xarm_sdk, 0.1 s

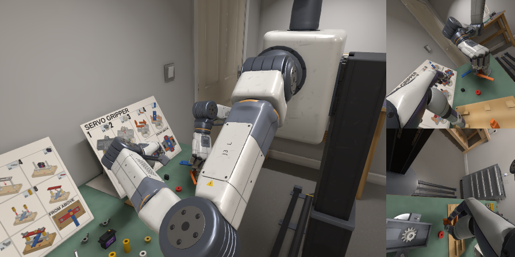R 329 83 92, 36 13 -92, -72 66 -19, 0, tips 15 37 124, 16 57 126, 6 45 63, -10 43 56, -22 42 51. L 402 220 161, 13 -38 -91, -29 87 -40, 96, tips 15 12 123, 21 -106 124, 4 -106 125, -13 -107 122, -28 -104 102. Base. Camera -71 757 596, 48 -78 -39, -86 -52 -1
right.set_servo_cartesian([328.5, 82.9, 92.0, -168.2, 19.6, -128.6])
right.set_gripper_position(0)
right.move_thumb(15.0, 36.7, 124.3)
right.move_index(16.1, 57.3, 125.6)
right.move_middle(6.3, 45.1, 62.8)
right.move_ring(-9.8, 42.7, 55.8)
right.move_little(-21.9, 42.0, 51.1)
left.set_servo_cartesian([402.1, 219.9, 160.5, -156.2, 0.0, -161.8])
left.set_gripper_position(850)
left.move_thumb(15.0, 12.0, 123.1)
left.move_index(21.1, -105.7, 124.2)
left.move_middle(4.0, -106.2, 125.3)
left.move_ring(-12.6, -106.9, 121.5)
left.move_little(-28.1, -104.4, 102.2)
base.move(0.0, 0.0, 0.0)

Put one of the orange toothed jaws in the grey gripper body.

right.set_servo_cartesian([328.7, 71.1, 97.6, -168.7, 15.3, -135.2])
right.set_gripper_position(1)
right.move_thumb(16.9, 51.0, 119.7)
right.move_index(18.8, 43.5, 120.7)
right.move_middle(6.3, 45.1, 62.7)
right.move_ring(-9.9, 42.9, 55.6)
right.move_little(-21.6, 42.1, 51.2)
left.set_servo_cartesian([402.2, 220.0, 160.4, -156.2, 0.0, -161.8])
base.move(-0.1, -0.1, 0.0)
